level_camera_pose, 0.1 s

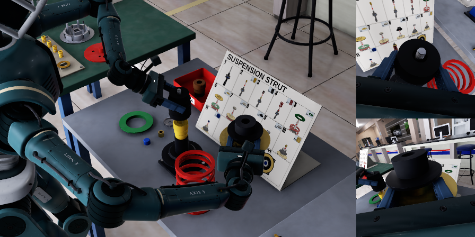R 133 938 1089, 19 0 98, 98 0 -19, 54. L -35 1018 1350, 85 53 -2, -3 0 -100, 67. Base. Camera 2022, -3 63 78, 100 4 0
R533735522519500598598500481054 L491754588585553498497500400067 B500500500

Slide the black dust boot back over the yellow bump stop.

R533734522519499598598500481042 L491765588585553498497500400056
